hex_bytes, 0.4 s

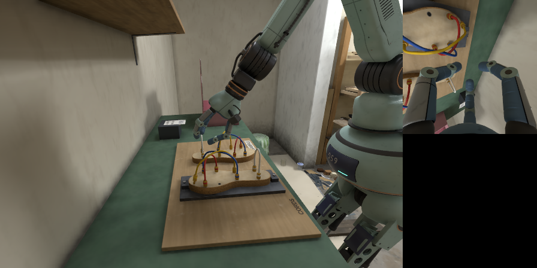R -4 218 558, -58 81 9, -76 -58 29, 37, tips 0 -26 147, 23 14 146, -23 13 147. Base. Camera 393, -2 36 93, 100 5 0

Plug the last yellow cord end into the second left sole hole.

A8575A83079E631E3CBCB800800800800800800800800800800800800
